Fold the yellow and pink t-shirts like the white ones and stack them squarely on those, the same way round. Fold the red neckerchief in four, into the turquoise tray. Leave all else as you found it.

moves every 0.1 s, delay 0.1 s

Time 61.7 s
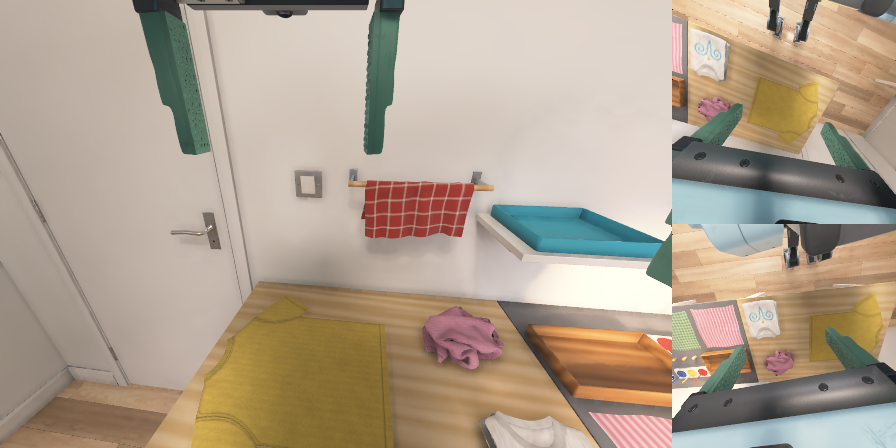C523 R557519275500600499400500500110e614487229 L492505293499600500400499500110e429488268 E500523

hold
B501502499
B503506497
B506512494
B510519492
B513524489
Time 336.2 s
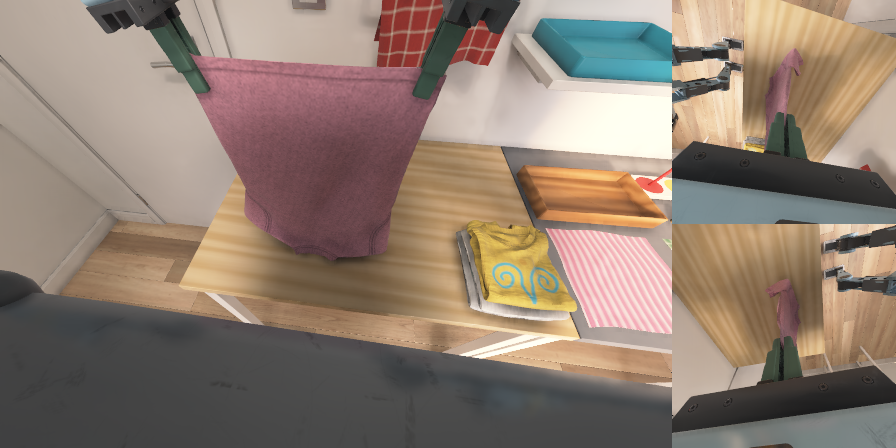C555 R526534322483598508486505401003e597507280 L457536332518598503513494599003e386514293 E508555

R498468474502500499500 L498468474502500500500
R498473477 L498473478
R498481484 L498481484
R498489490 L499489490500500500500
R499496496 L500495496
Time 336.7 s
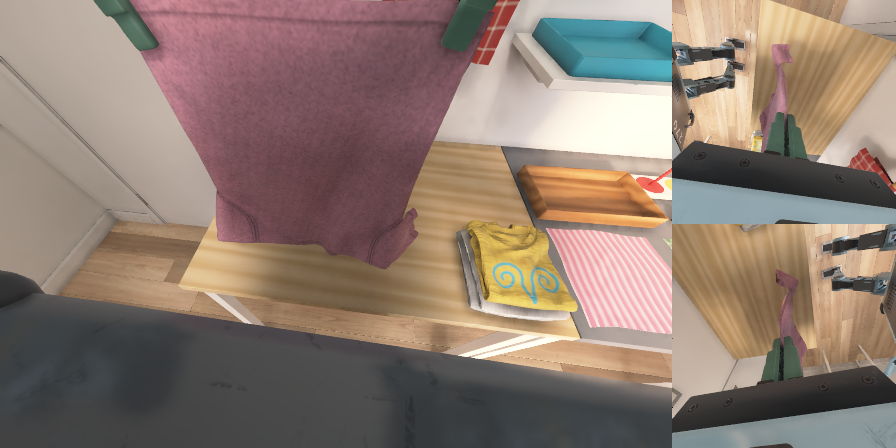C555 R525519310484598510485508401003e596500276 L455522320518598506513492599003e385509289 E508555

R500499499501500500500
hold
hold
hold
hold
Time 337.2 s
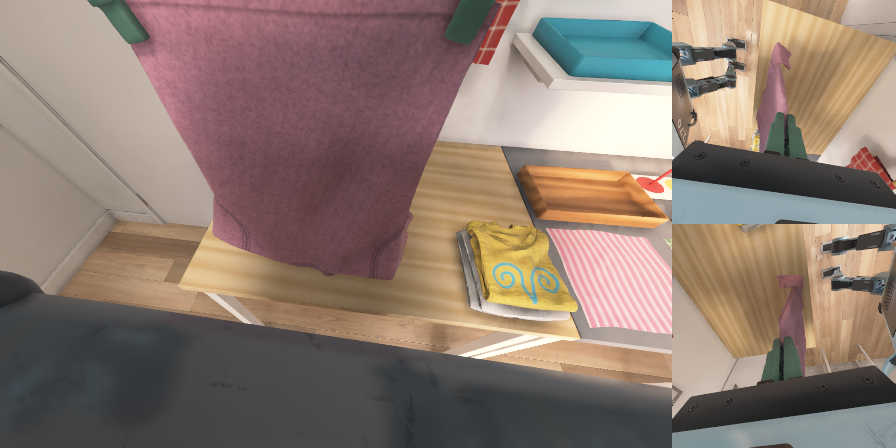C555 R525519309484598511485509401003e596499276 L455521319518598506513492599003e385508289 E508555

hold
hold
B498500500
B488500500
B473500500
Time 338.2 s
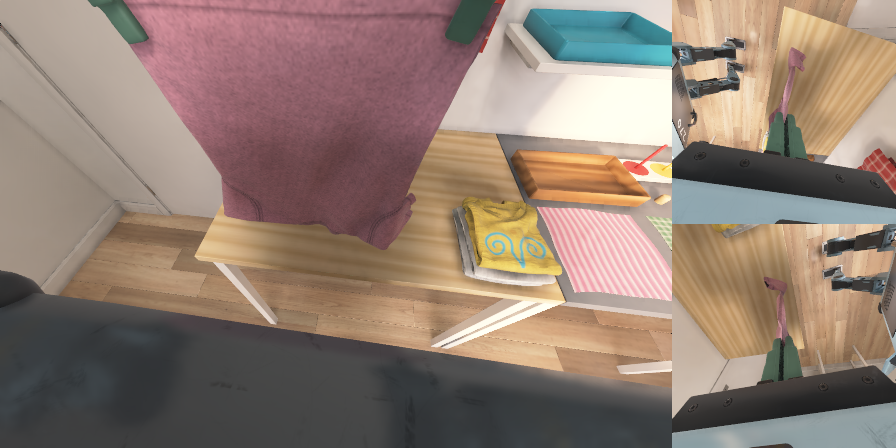C555 R525518310484598511485509401003e597499277 L455521319518598506513491599003e386509290 E508555

B479500500
hold
hold
hold
hold
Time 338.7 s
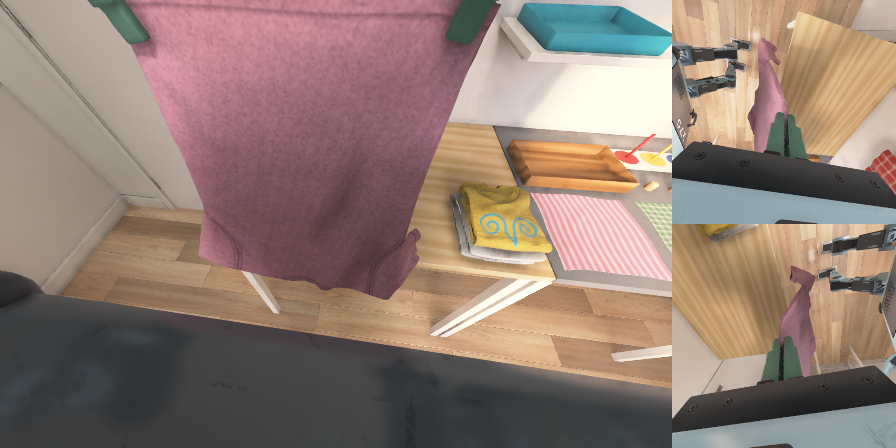C555 R525519310484598511485509401003e596499276 L455521319518598506513492599003e385508288 E508555

hold
hold
hold
hold
hold
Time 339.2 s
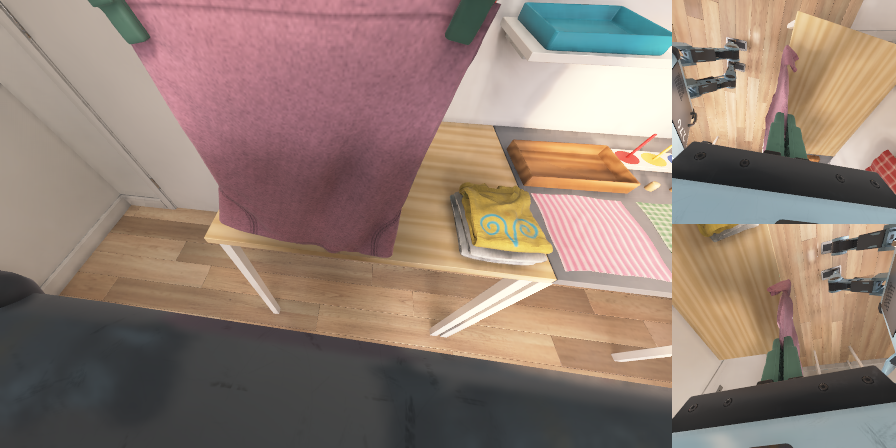C555 R525519310484598511485509401003e596499276 L455521319518598506513492599003e385508289 E508555

hold
hold
hold
hold
hold
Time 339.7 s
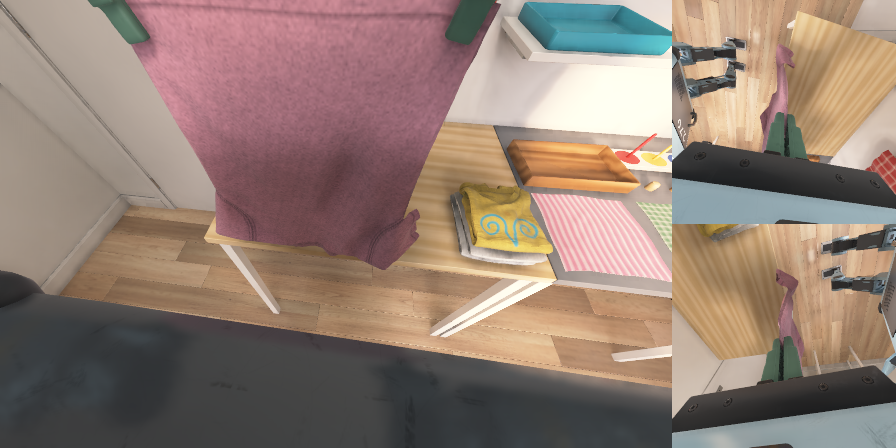C555 R525519310484598511485509401003e596499276 L455521319518598506513492599003e385508289 E508555

hold
hold
hold
hold
hold
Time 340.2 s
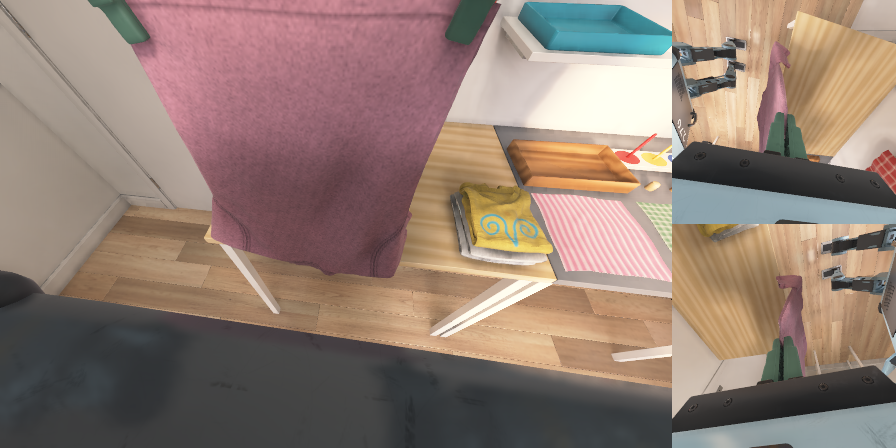C555 R525519310484598511485509401003e596499276 L455521319518598506513492599003e385508289 E508555

hold
hold
hold
hold
hold
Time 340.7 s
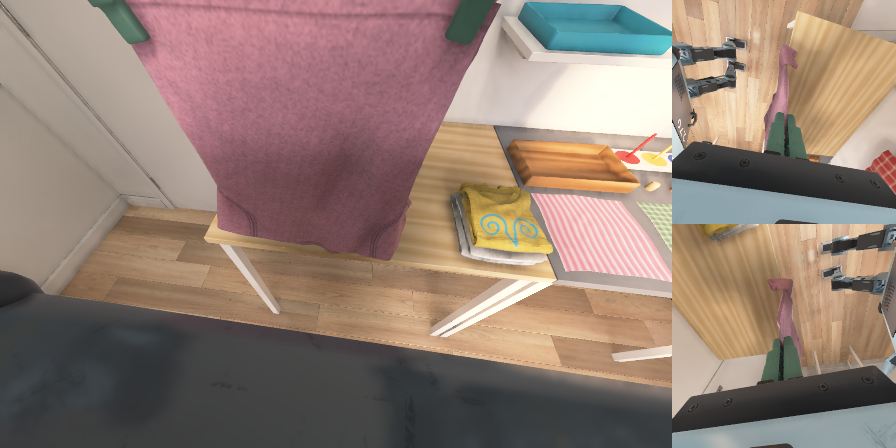C555 R525519310484598511485509401003e596499276 L455521319518598506513492599003e385508289 E508555

hold
hold
hold
hold
hold
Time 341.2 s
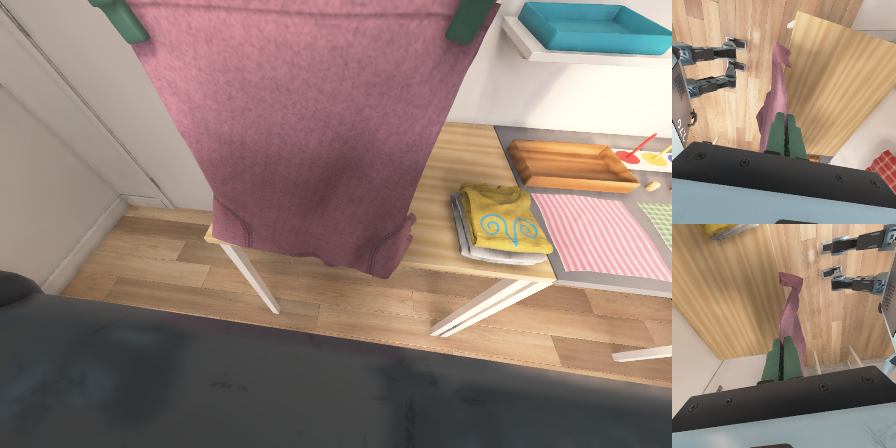C555 R525519310484598511485509401003e596499276 L455521319518598506513492599003e385508289 E508555

hold
hold
hold
hold
hold
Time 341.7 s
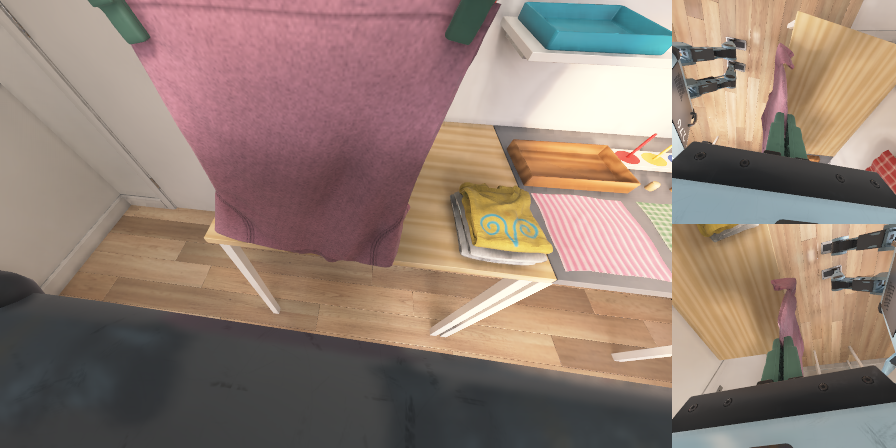C555 R525519310484598511485509401003e596499276 L455521319518598506513492599003e385508289 E508555

hold
hold
hold
hold
hold
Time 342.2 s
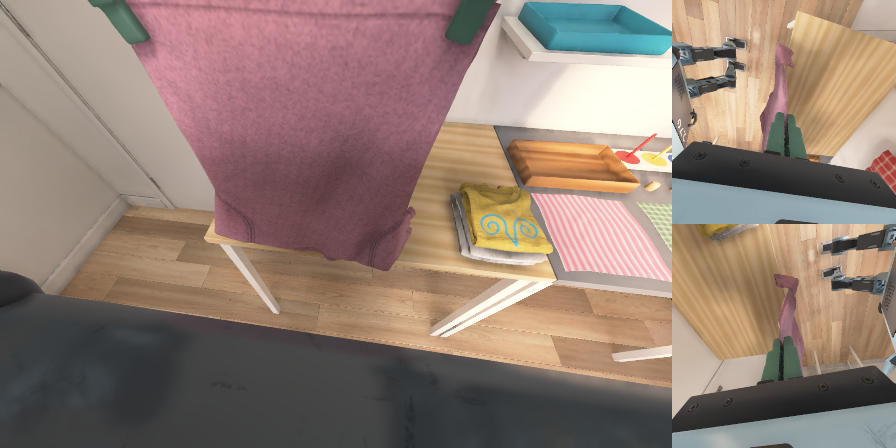C555 R525519310484598511485509401003e596499276 L455521319518598506513492599003e385508289 E508555

hold
hold
hold
hold
hold
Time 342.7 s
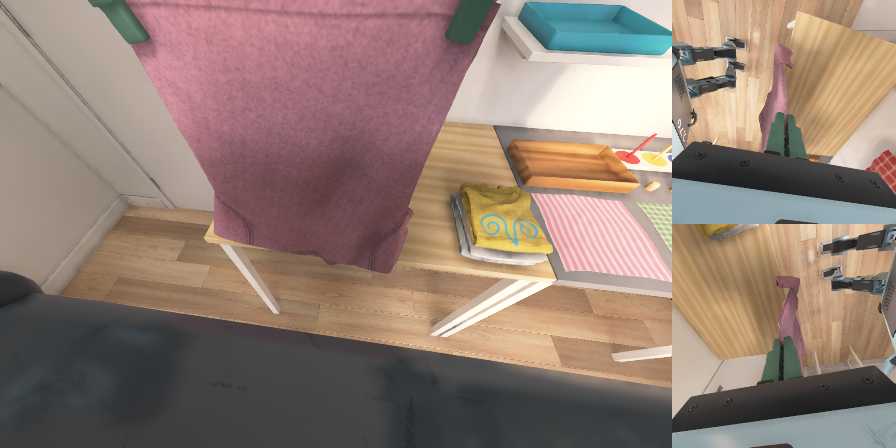C555 R525519310484598511485509401003e596499276 L455521319518598506513492599003e385508289 E508555

hold
hold
hold
hold
hold
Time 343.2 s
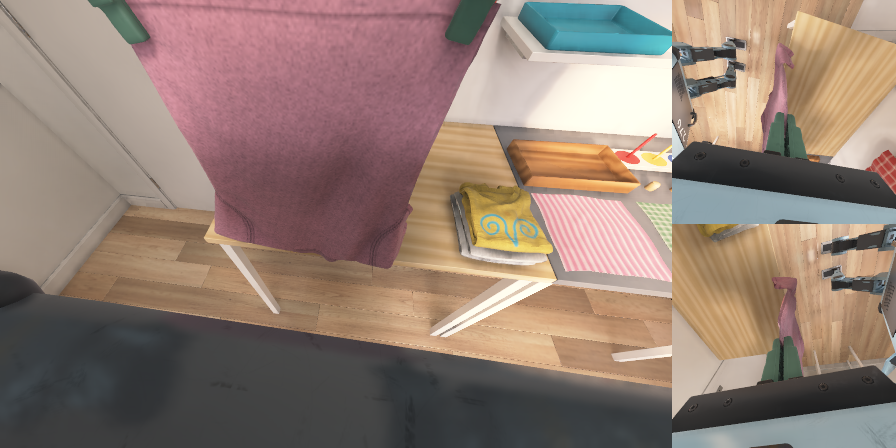C555 R525519310484598511485509401003e596499276 L455521319518598506513492599003e385508289 E508555

hold
hold
hold
hold
hold
hold
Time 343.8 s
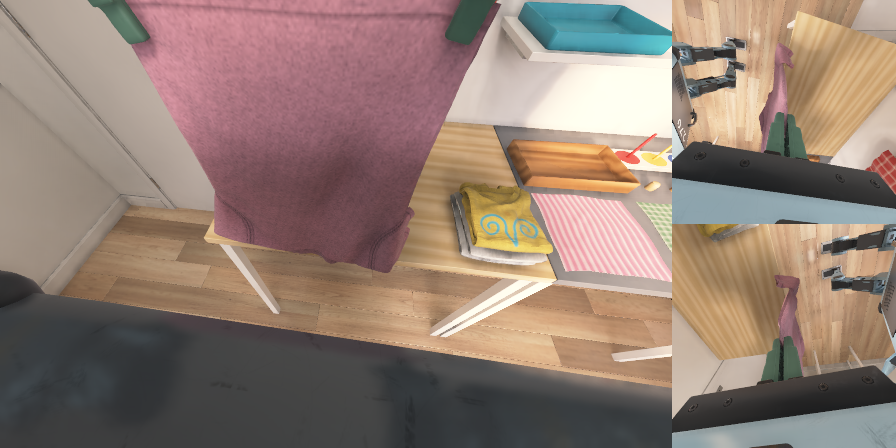C555 R525519310484598511485509401003e596499276 L455521319518598506513492599003e385508289 E508555

hold
hold
hold
hold
R501502499 L501502499
R501505498 L501505497
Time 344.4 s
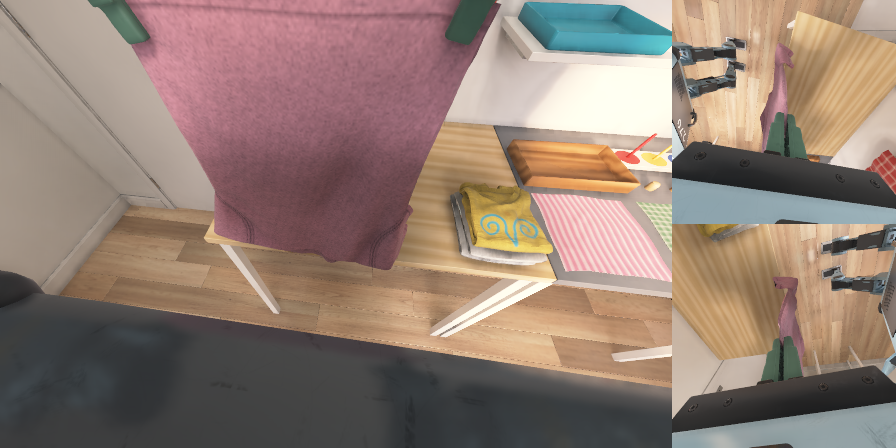C555 R525519309484598511485509401003e597500276 L456522319518598506513492599003e385509289 E508555

R503510497500499500500 L502510494499499500500
R504515495499498500500 L503515492
R505519494 L504519491498499500500
R505521494499498500500 L505521490498498500500
R506522494499498500500 L505522490
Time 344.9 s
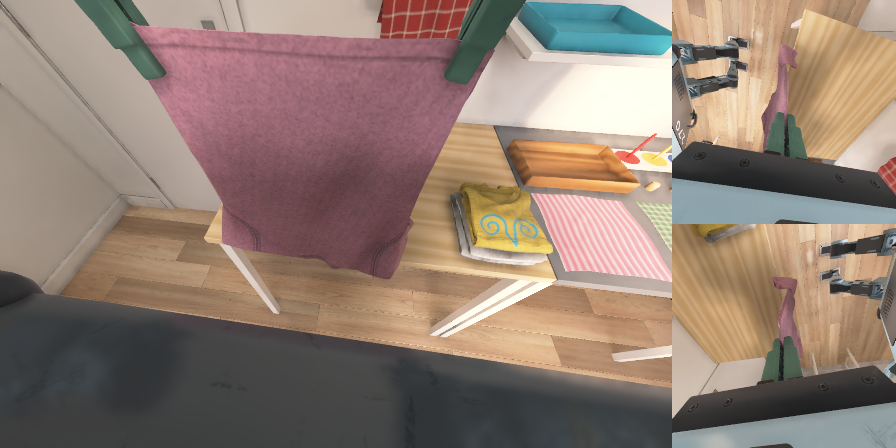C555 R527527307484598509488508401003e601505276 L457530315518598504511494599003e383512289 E508555

R506522495499498500500 L505523490499498500500
R506522496499498500500e511510498 L505522490499498500500
R505522497500498500500 L505522491499498500500
R506523497500498500500 L505523492499498500500
R506524498500497500500 L506524492499498500500e496506499
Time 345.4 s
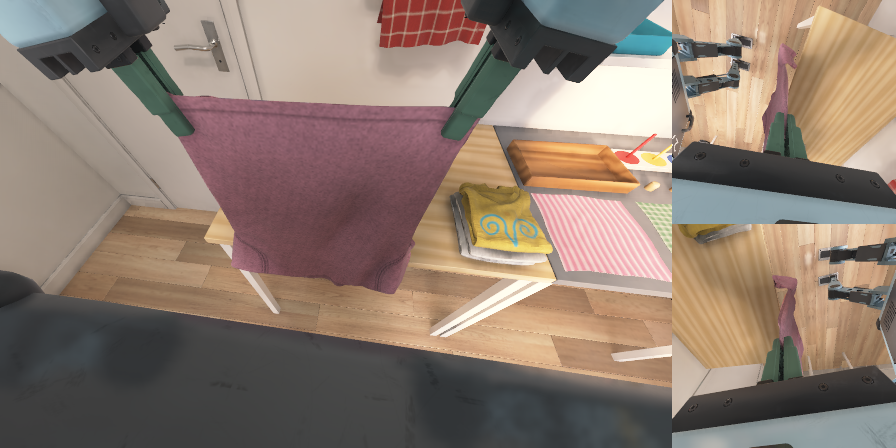C555 R530540305484598508492506401003e607511276 L460543310518598503507496600003e381517289 E508555

R507525499 L507526491500498500500e496506499
R507527500501498500500 L507527491500498500500e496508500
R507529499501498500500 L507528492499498499500e498508501
R507528499500498499500 L506528492499498499500e499510502
R506524500500497499500 L505524493500497500500e499508502
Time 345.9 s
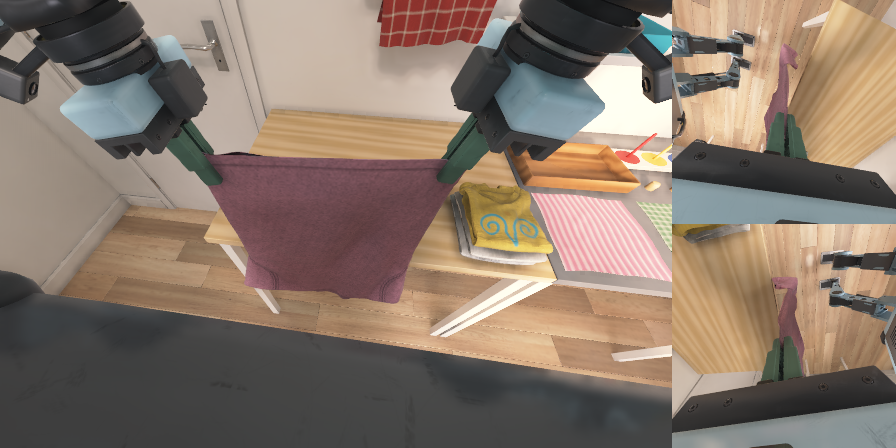C555 R534554304484598508496507400003e613519275 L464557305518598503504497600003e379521289 E508555

R504522500500497500500 L504521495500497500500
R501513501501497500500 L502513497500497500500
R499508504501496500500 L499509500499496500500
R493505512501495500500 L493505503499495500500
R487503519501495500500 L487503506499494500500
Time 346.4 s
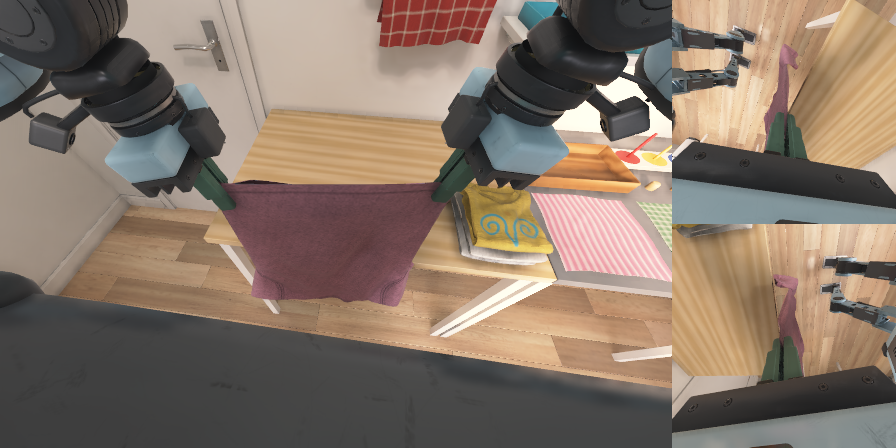C555 R534561306483598507503508400003e613524276 L463564304518598503497498600003e378524289 E508555

R482502523501494499500 L483502508499494500500
R481501524502494499500e479496514 L482502508499494500500
R482500522502494500500 L483501507499494500500
R483499519501495500500 L485500506499495500500
R483501518501496500500 L485500507499495500500
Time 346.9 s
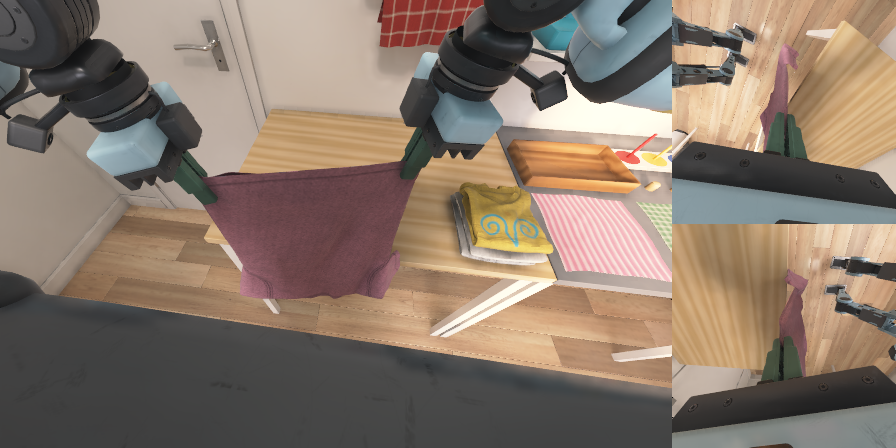C555 R524562318484598507513509401003e602523283 L455565308518598503486500599003e373527283 E508555

R482500518501496500500 L484500507499495500500
R481500518501495500500 L483500507499496500500
R482499516501495499500 L483500506499496500500
R483500514501496499500 L485500506500496500500
R485500512501497500500 L487499505500497500500
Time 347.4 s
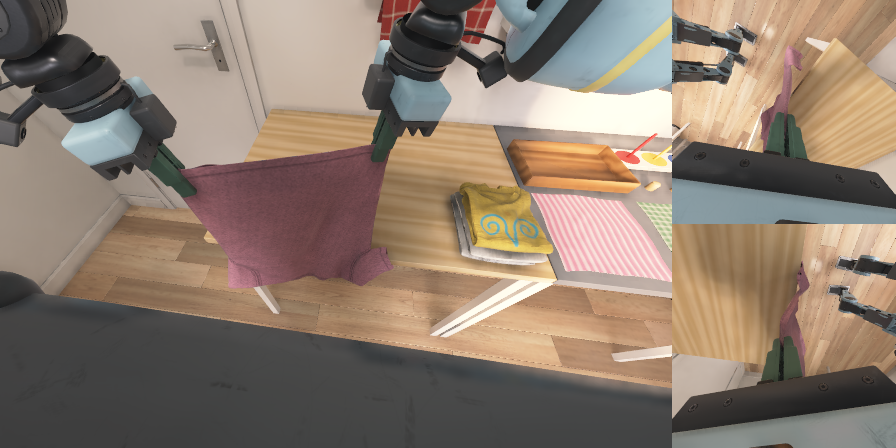C555 R516562326484598507521510403003e593524288 L447565312518598502479501598003e369529279 E508555

R489500509 L491499503500498500500
R494499506501499500500 L494500502
L497500501500499500500
R499500500
hold
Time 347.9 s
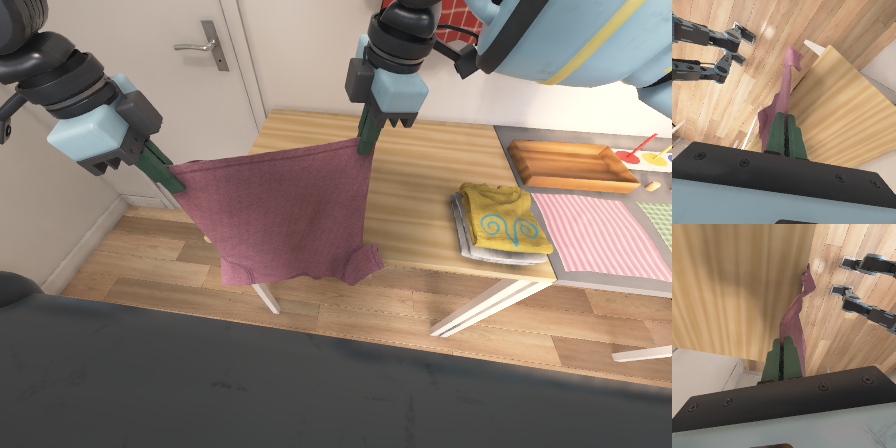C555 R511562330484598508523511403003e587524290 L443565313518598503476501597003e367530276 E508555

R500500500
hold
hold
hold
hold
hold
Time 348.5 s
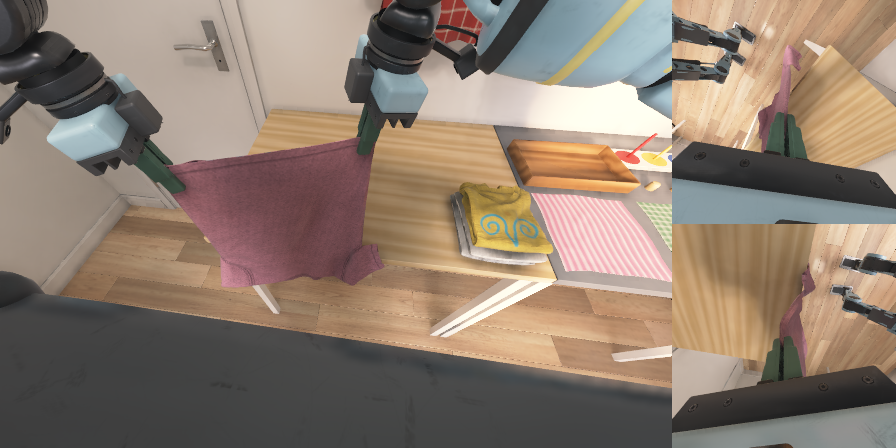C555 R511562330484598508523512403003e587524290 L443565313518598503476501597003e367530276 E508555

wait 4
R501500502 L501500502
R502500505 L502500505
R505500509 L504500510e506495505
R507500513 L507500514500501500500
R510500514500501500500 L509500516
R512500512500502500500 L511501516500501500500
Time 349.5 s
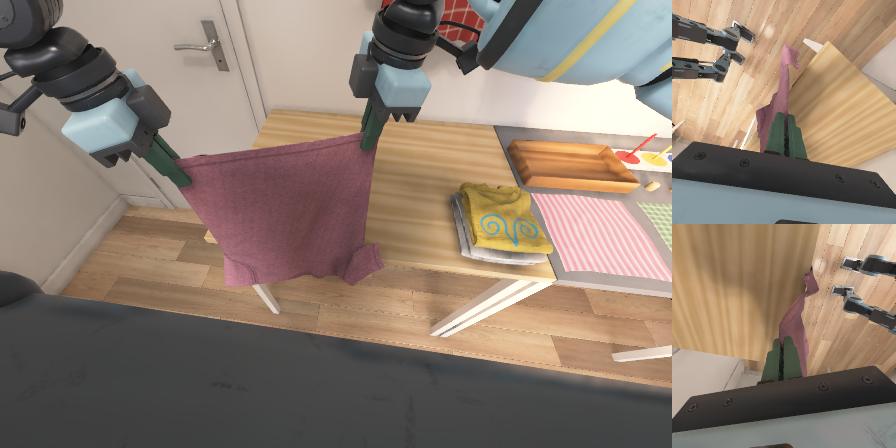C555 R514562334484598508523511403003e587524291 L446565318518598503477502597003e370528280 E508555

R515500508500502500500e508499497 L513500514501502500500
R516500505500502501500e511499496 L516499512501502500500
R519499502500503501500e514500495 L518500510501503500500
R521500501499504500500e515500494 L519500509501503500500
R522500500499504500500 L520500509501504500500
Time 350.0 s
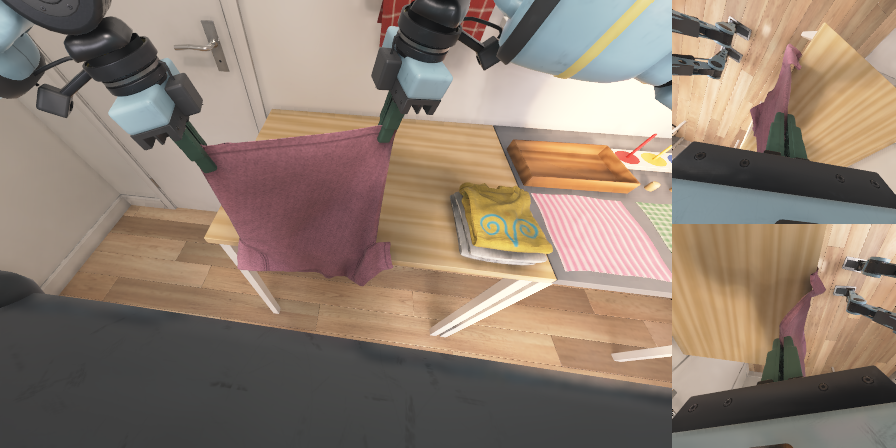C555 R523562337483598508518511402003e593524288 L454565324518598503482501598003e377527288 E508555

R521500500499504500500 L519500510501504500500
R520500500499504500500 L518500511501504500500
R519500500499504500500 L517500512501505500500
R518501500499505501500 L517501512501505500500
R518501500499505501500 L517501512501505500500
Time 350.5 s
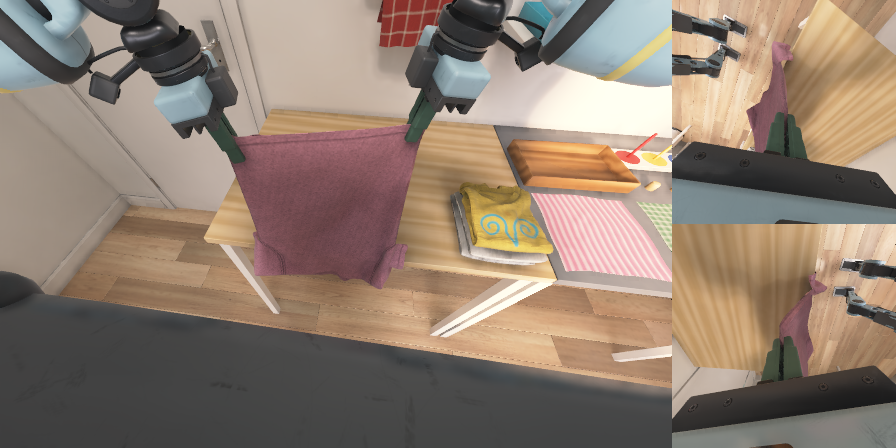C555 R533562337484598508511509401003e599525285 L463565330518598503489499599003e384526295 E508555

R516501499499505500500 L515501511501505500500
R514501499499505500500 L512501510501504500500
R509501499 L508501507501503500500e509496505
R505500500500502500500 L505500505
R502500500 L503500502500501500500
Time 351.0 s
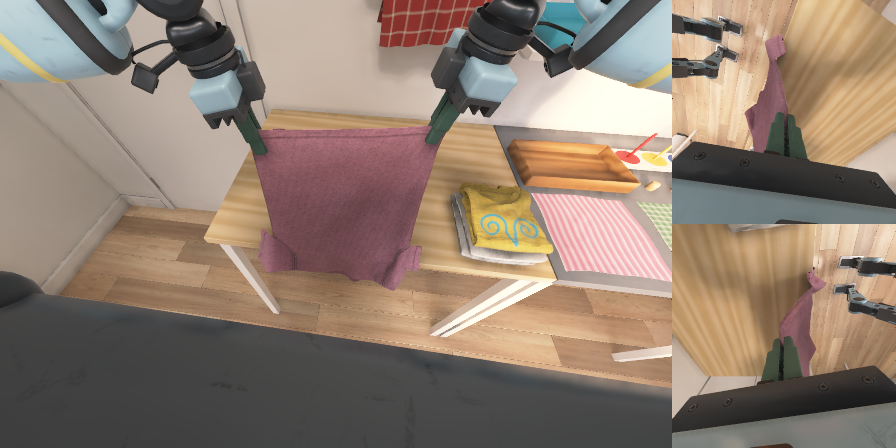C555 R541563337484598507502508400003e605526282 L470566335518598503497498600003e392525300 E508555

L501501500500501500500
hold
R500499500
hold
hold
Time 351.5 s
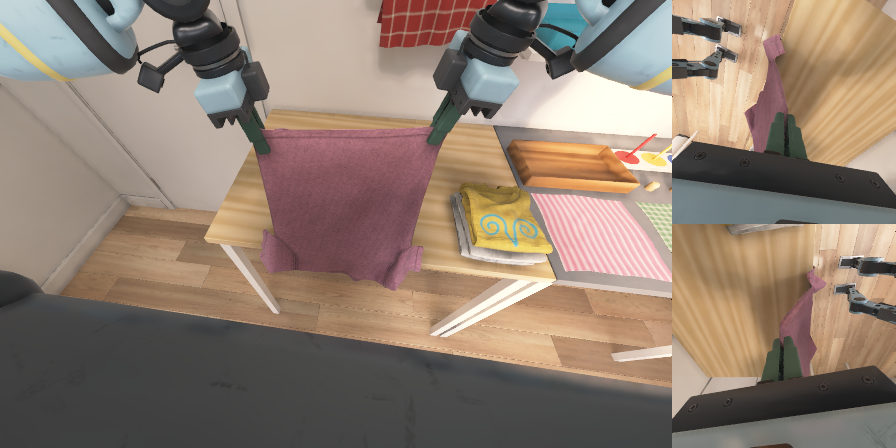C555 R541563337484598508501508400003e605527282 L471566336518598503498498600003e392525300 E508555

hold
hold
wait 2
R501500501500501500500 L501501503
R502501502501502500500 L502501506501501500500
R503503505501503500500 L503503512502503500500
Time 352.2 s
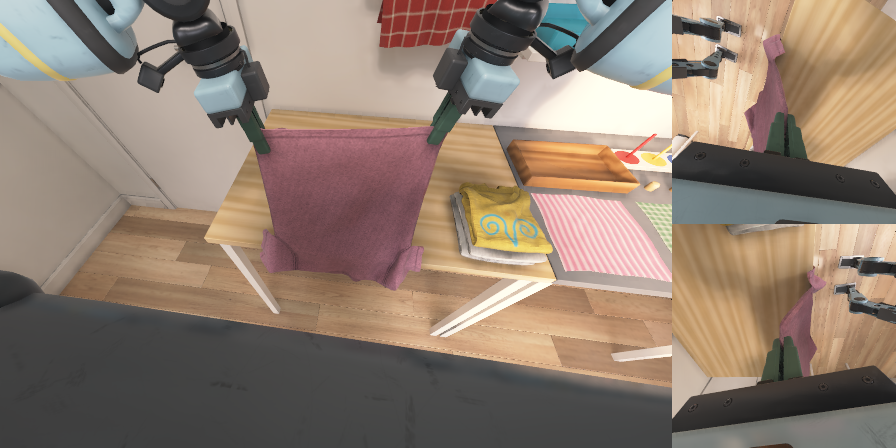C555 R541563337484598508501508400003e605527282 L471566337518598503498497600003e393525301 E508555

R505504507502504500500 L505504516503504500500
R506506510502505500500 L506506521504505500500
R507507512502506501500 L506506523505505500500
R506508513503505501500 L506507524505504500500
R505508514503504500500 L505508524505504500500
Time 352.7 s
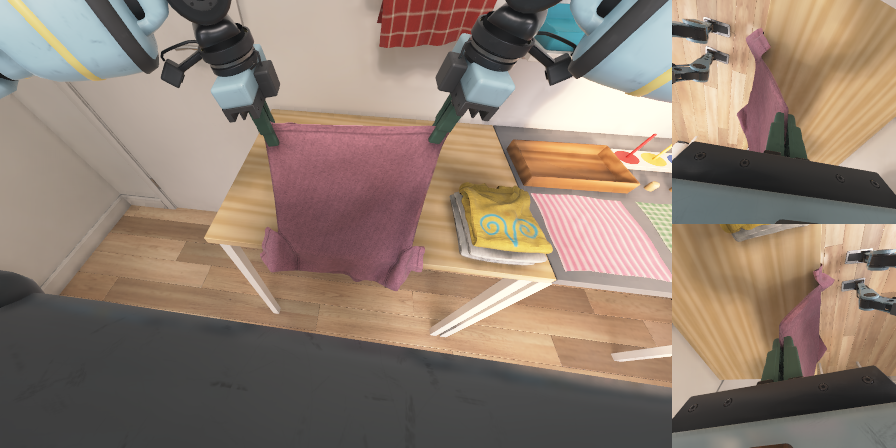C555 R544566342484598513492511401003e606529282 L474569347518598508506491599003e398527304 E508555

R504508514503504500500e498501502 L504509524504503500500
R502508516503503500500e496500503 L503509523503502500500e510502505
R502509517503503500500 L503509524504502500500e510501505
R502510518503503500500 L503509524504502500500
R503512519 L503512523503501500500
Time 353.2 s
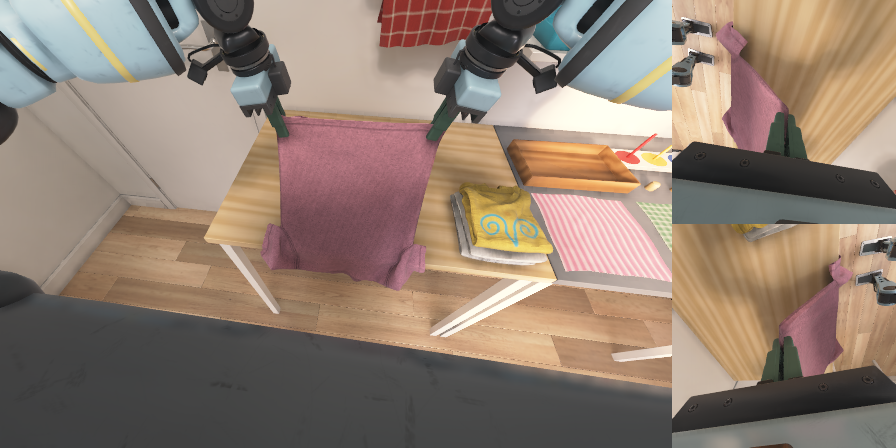C555 R546571350485597519486517402003e604530284 L476573359519597513511484598003e404529307 E508555

R502510520503501500500 L503511522503501499500
R502511519 L502511520503501499500
R501510516502501500500 L501510517503500500500
R500507512502501500500 L500506513
R500504507 L500504507501500500500
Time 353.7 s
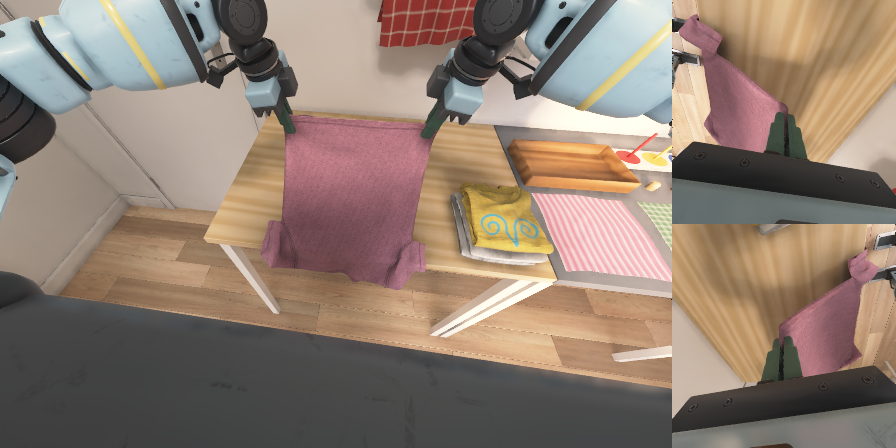C555 R547576360486596522484520403003e600533286 L477579370520596517512480597003e409532309 E508555

R500502503 L501502503
hold
R500500500
hold
hold
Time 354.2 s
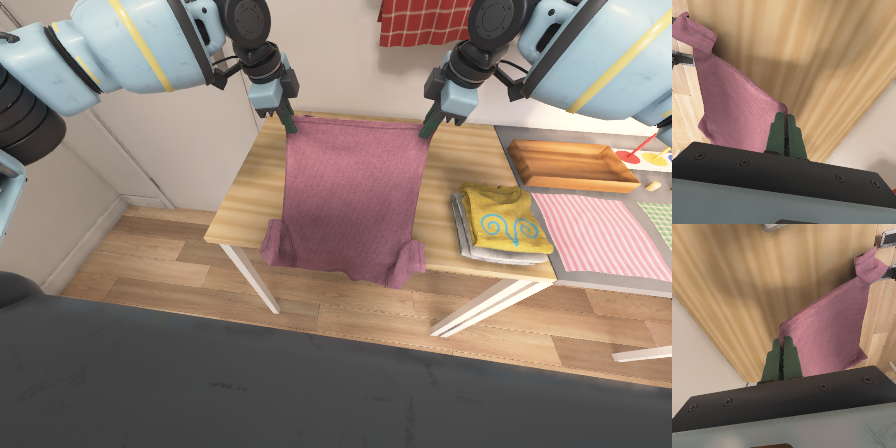C555 R547577361486596523485521403003e599533287 L478580371520596518512480597003e409533309 E508555

hold
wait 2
B505500500
B517499500
B532498500
B544497500
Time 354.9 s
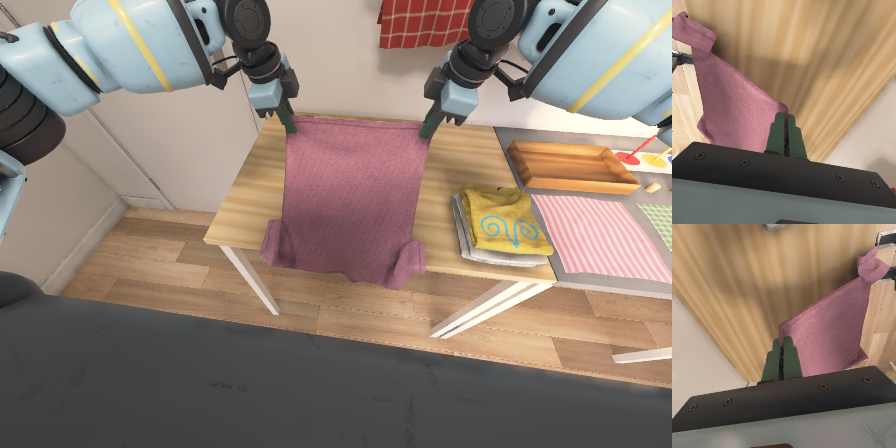C555 R547576361486596524485521404003e600534288 L478579372520596518512479597003e409533311 E508555

B546497500
R501501502 B538498500
B522499500
hold
hold
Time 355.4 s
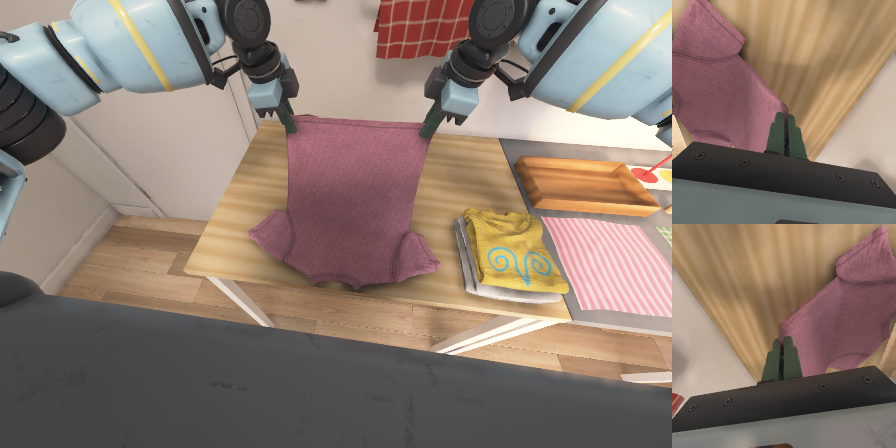C555 R547577361486596522485520403003e599533285 L478580371520596517512480597003e409533308 E508555

hold
hold
hold
hold
hold
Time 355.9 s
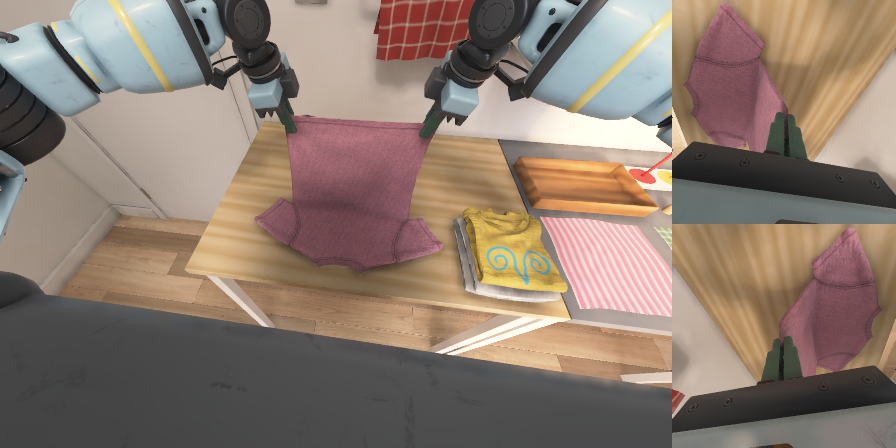C555 R547577361486596523484521403003e599533286 L478580371520596518512480597003e409533309 E508555

hold
hold
hold
hold
hold
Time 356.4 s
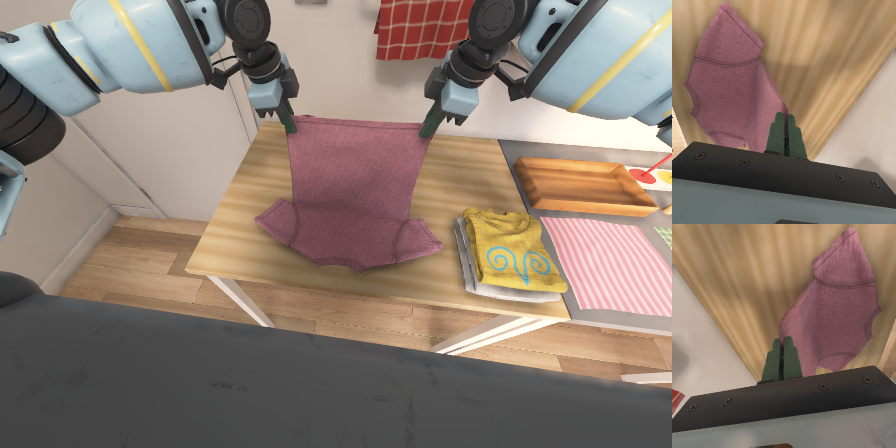C555 R547577361486596523485521403003e599533287 L478580371520596518512480597003e409533309 E508555

hold
hold
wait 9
R500500499 L500500499
R500500498 L499500498 B501500500
R499500497 L499500497 B503500500
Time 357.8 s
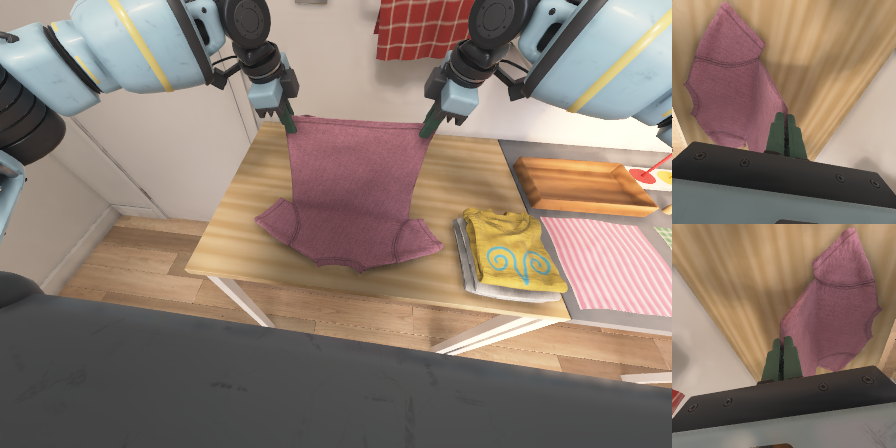C555 R547577361486596523485521403003e600533287 L478580371520596518512480597003e409533309 E508555

R499500496 L499500496 B505499500
R498500495 L499500495 B506499500
R498500493 L498500493 B508499500
R498500491 L497500491 B509499500
R498500490 L497500491 B510499500
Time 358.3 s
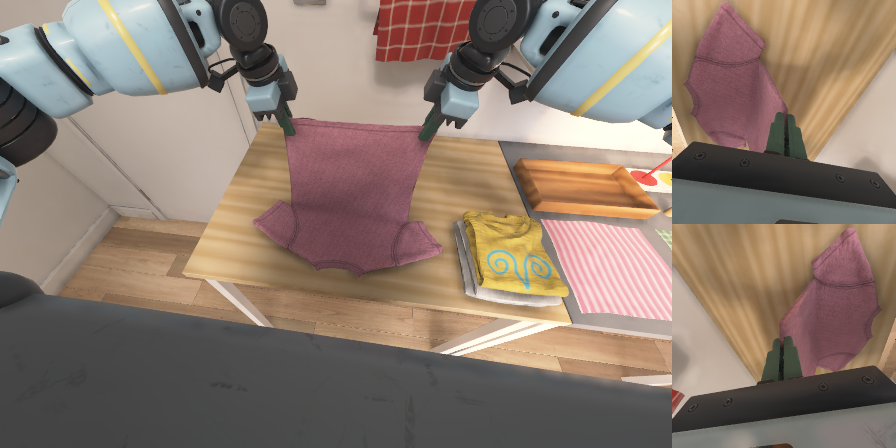C555 R546577358486596523484521403003e602534286 L477580368520596518512479597003e406533309 E508555

R498500489 L498500489 B511499500
R497500488 L497500488 B512498500
R496500488 L496500487 B513498500
R496500487 L496500486 B514498500
R496500485 L496500486 B515498500
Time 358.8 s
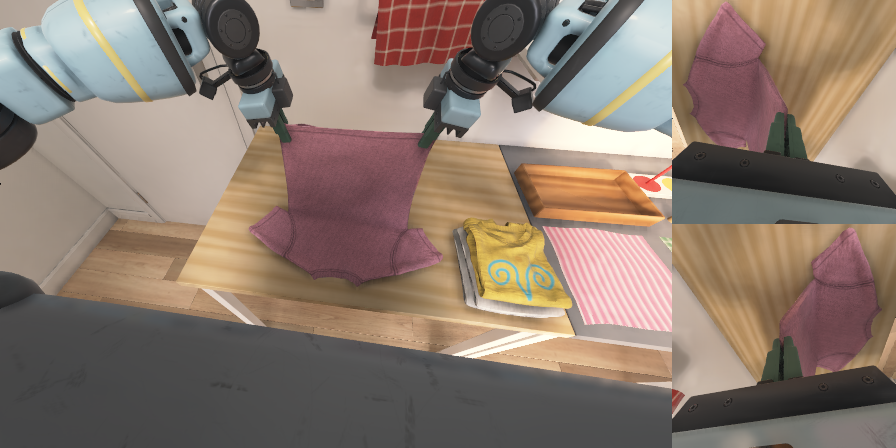C555 R544577352486596523484521403003e605534284 L475580361520596518512479597003e400533307 E508555

R496501485 L496500485 B516498500
R497501484 L496500485 B516498500
R496500484e506496495 L496500484e489495494 B516498500
R495500484 L496500484e490497494 B516498500
R496499484 L496500483e490499494 B517498500
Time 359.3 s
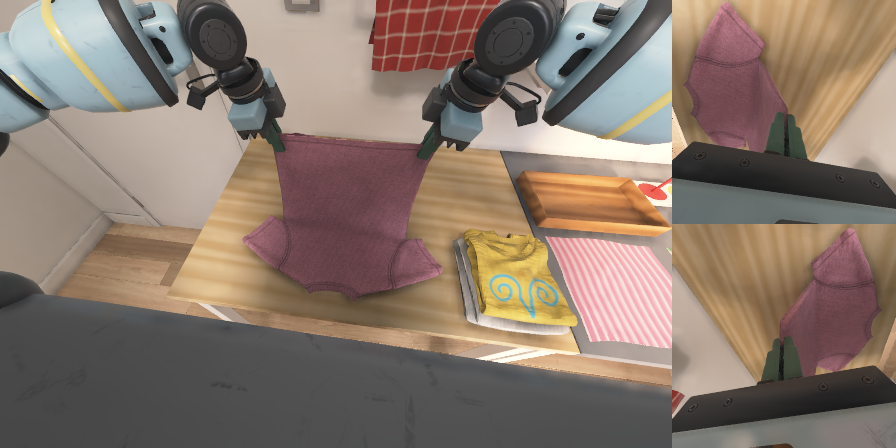C555 R542577344486596523484521403003e608533281 L473580354520596518512479597003e396532303 E508555

R496500484 L495501484 B517498500
R496500484 L496500485 B516498500
R496500484 L496500484 B516498500
R496499484 L496499484 B516498500
R496500485 L496499486 B515498500
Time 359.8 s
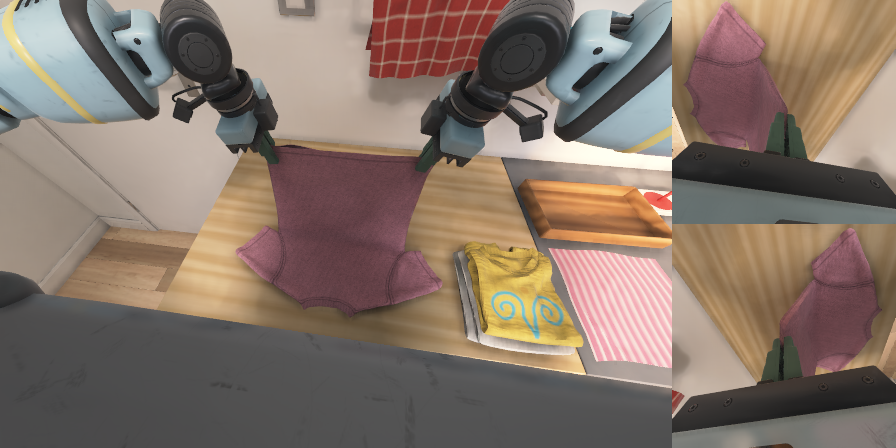C555 R540577334486596523484521403003e612533280 L470580344520596518512479597003e390532301 E508555

R496501486 L496500487 B514498500
R496500486 L496500486 B514498500
R496499487 L497500487 B513498500
R497500489 L497500489 B512498500
R498500490 L497500490 B511498500
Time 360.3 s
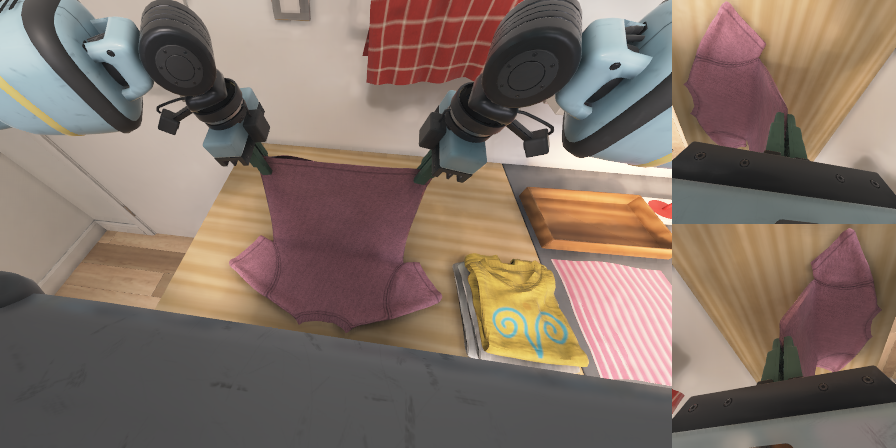C555 R538577328486596523485521403003e613533278 L468580338520596518512479597003e386533297 E508555

R498500491 L498500490 B509499500
R498500492 L498500492 B508499500
R497500493 L498500493 B507499500
R498500495 L498500494 B506499500
R499500496 L499500496 B504500500
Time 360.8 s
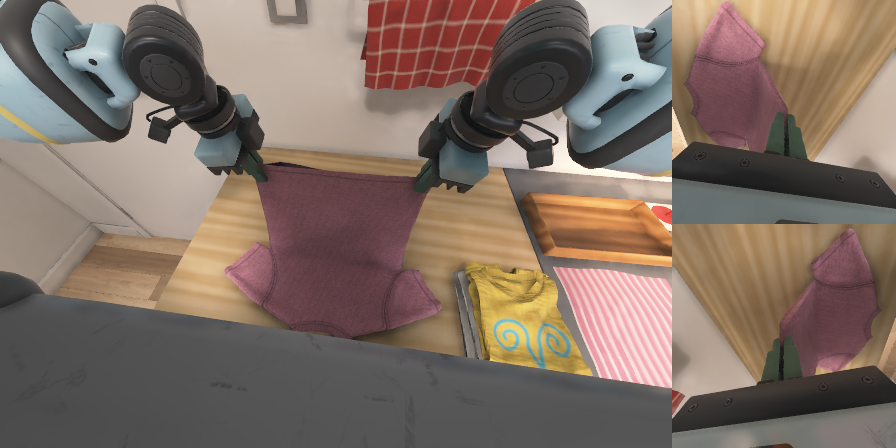C555 R536577323486596523484521403003e613533278 L467580333520596518512480597003e384533296 E508555

hold
B501500500
R500499499 L500499499
hold
L500500500
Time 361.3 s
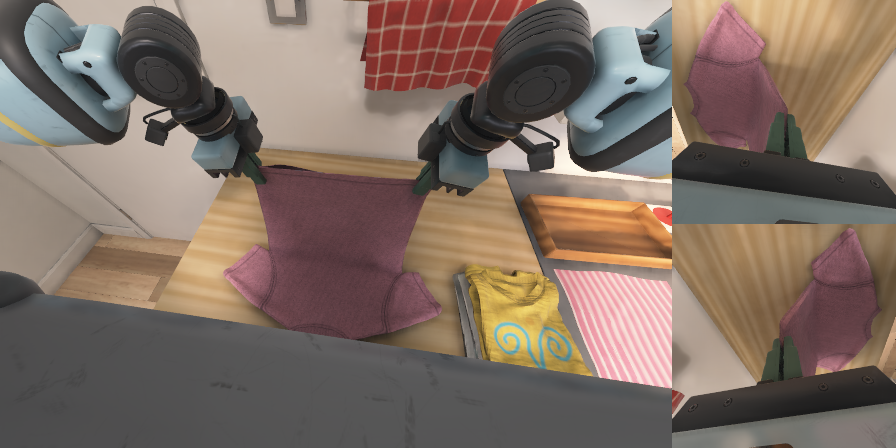C555 R536577322486596523484521403003e613533277 L467580332520596518512480597003e383533295 E508555

hold
hold
hold
hold
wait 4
R500502502 L500502502
